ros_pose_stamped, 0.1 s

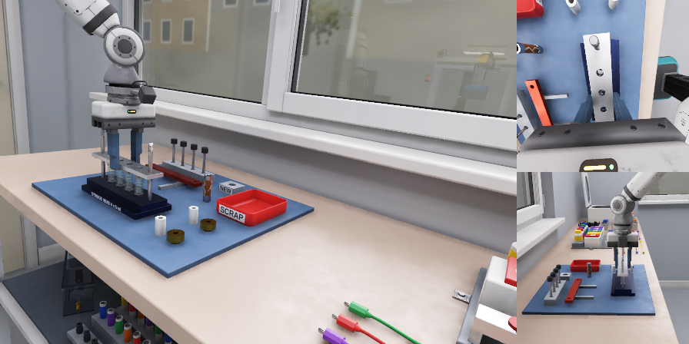R 450 -231 96, 1 0 -100, -100 2 -1, 36. Base. Camera 68 -847 284, 78 57 -26, 61 -79 10
pose: {position: {x: 0.4498, y: -0.2309, z: 0.0960}, orientation: {x: -0.701, y: 0.713, z: -0.003, w: 0.001}}
gripper: {position: 0.0358}
base: {forward: 0.0000, left: 0.0000, turn_left: 0.000}

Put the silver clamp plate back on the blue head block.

pose: {position: {x: 0.4498, y: -0.2310, z: 0.0959}, orientation: {x: -0.701, y: 0.713, z: -0.004, w: 0.001}}
gripper: {position: 0.0523}
base: {forward: 0.0001, left: 0.0000, turn_left: 0.000}
